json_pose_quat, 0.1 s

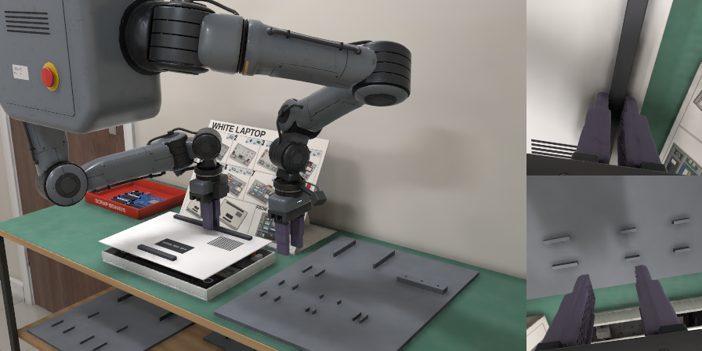R 353 -216 97, 0 0 -100, -100 -3 0, 40. L 390 65 70, 1 0 -100, 100 4 1, 13. Base. Camera -691 -1025 671, 73 62 -30, 64 -77 -2
{"right": {"position": [0.353, -0.216, 0.097], "rotation": [0.002, 0.718, -0.696, 0.001], "gripper": 0.040}, "left": {"position": [0.390, 0.065, 0.070], "rotation": [0.002, 0.694, 0.720, 0.005], "gripper": 0.013}, "base": [0.000, 0.000, 0.000]}

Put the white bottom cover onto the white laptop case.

{"right": {"position": [0.353, -0.215, 0.097]}, "left": {"position": [0.391, 0.056, 0.069], "rotation": [0.001, 0.694, 0.720, -0.001], "gripper": 0.000}}
